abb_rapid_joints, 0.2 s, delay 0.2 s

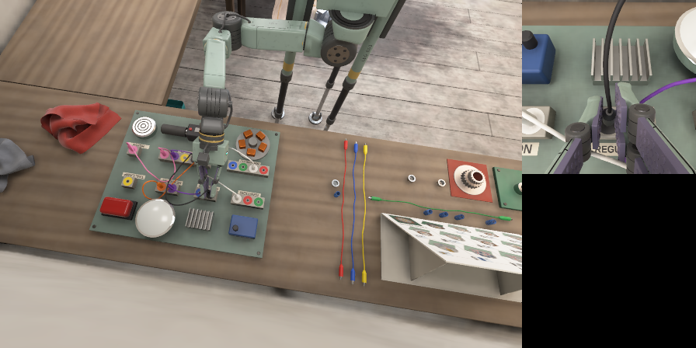R joints 96 86 -74 107 -99 64 14, 735 -337 70, 68 -2 -73, -3 -100 0, 10. Torso joints 566. Base. Camera 932 -192 772, -35 -1 -94, -12 99 4
MoveAbsJ [96.2,85.9,-74.5,107.4,-99.0,63.9,13.6], vmax, fine, tool0;
g_MoveTo 10.5;
Set_torso [566.2];
Set_base [0.0,0.0,0.0];

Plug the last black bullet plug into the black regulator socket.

MoveAbsJ [95.4,84.9,-75.0,104.9,-95.8,64.0,5.6], vmax, fine, tool0;
g_MoveTo 5.2;
Set_base [0.1,-0.1,0.0];
